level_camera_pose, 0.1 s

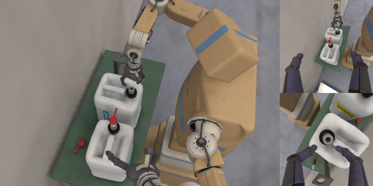R 6 1117 731, -6 99 -9, -96 -8 -28, 50, tips 0 -34 146, 0 33 146. L 9 797 257, -28 64 71, 96 25 15, 126, tips 0 75 146, 0 -74 147. Base. Camera 2072, 4 86 51, 100 -4 0
R502779433494599491404492472050t500500500i500500500 L502699314472564571596525515126t500500500i500500500 B500500500

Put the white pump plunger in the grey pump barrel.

R502774446493596475401491492037t500504500i500496500 L502699315472564571596525515126
